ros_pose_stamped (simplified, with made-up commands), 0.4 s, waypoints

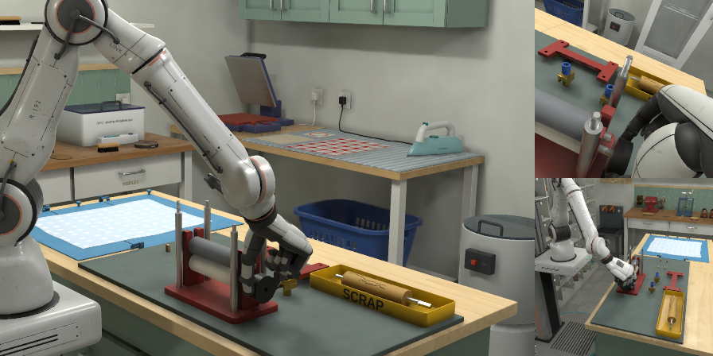R 532 -155 92, -4 27 -96, 100 -1 -5, 30, tips 21 32 176, 21 103 178, 9 64 89, -15 61 79, -31 60 72. Base. Camera -561 -1324 660, 67 71 -21, 73 -68 1
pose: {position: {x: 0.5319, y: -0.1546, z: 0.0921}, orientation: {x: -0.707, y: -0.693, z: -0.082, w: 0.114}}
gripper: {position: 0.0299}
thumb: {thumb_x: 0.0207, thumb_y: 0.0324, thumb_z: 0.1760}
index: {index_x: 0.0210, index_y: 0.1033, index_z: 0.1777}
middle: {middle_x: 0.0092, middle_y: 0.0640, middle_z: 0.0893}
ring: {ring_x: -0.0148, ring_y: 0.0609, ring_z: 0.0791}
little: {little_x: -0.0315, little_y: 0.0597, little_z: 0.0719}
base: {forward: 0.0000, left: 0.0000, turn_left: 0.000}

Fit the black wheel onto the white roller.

pose: {position: {x: 0.5319, y: -0.1447, z: 0.0934}, orientation: {x: -0.707, y: -0.693, z: -0.082, w: 0.115}}
gripper: {position: 0.0150}
thumb: {thumb_x: 0.0240, thumb_y: 0.0588, thumb_z: 0.1697}
index: {index_x: 0.0248, index_y: 0.0752, index_z: 0.1708}
middle: {middle_x: 0.0093, middle_y: 0.0635, middle_z: 0.0896}
ring: {ring_x: -0.0143, ring_y: 0.0606, ring_z: 0.0794}
little: {little_x: -0.0306, little_y: 0.0593, little_z: 0.0723}
base: {forward: 0.0001, left: 0.0000, turn_left: 0.000}
